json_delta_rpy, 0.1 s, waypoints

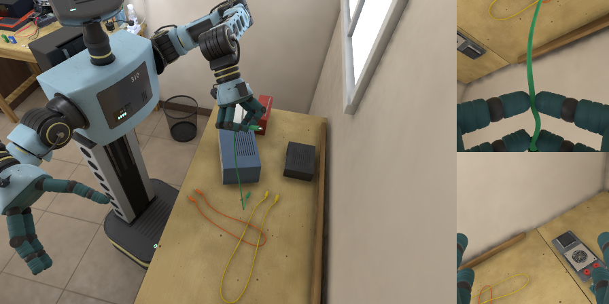R 438 -401 496, 90 2 -44, -11 -96 -27, 112, tips 19 -66 131, 19 66 131, -19 66 131, -19 -66 131. L 539 4 423, 56 -29 -77, 35 93 -10, 1, tips 19 8 110, 19 -9 110, -19 -9 110, -19 10 110. Base. Camera 757 -447 946, -33 55 -77, 85 53 2

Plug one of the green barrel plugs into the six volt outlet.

{"right": {"position": {"x": -10.9, "y": -0.7, "z": 4.8}, "rotation": {"roll": -0.1, "pitch": -0.4, "yaw": 0.0}, "ring": {"ring_x": 0.0, "ring_y": 0.1, "ring_z": 0.0}}, "left": {"position": {"x": -10.8, "y": -0.8, "z": 5.0}, "rotation": {"roll": 0.1, "pitch": -0.2, "yaw": -0.1}, "grip": 0.00, "thumb": {"thumb_x": 0.0, "thumb_y": -2.1, "thumb_z": -1.2}, "index": {"index_x": 0.0, "index_y": 3.1, "index_z": -2.0}, "middle": {"middle_x": 0.0, "middle_y": 3.1, "middle_z": -2.0}, "ring": {"ring_x": 0.0, "ring_y": -3.1, "ring_z": -2.1}}, "base": {"forward": -33.3, "left": -11.7, "turn_left": 3.4}}
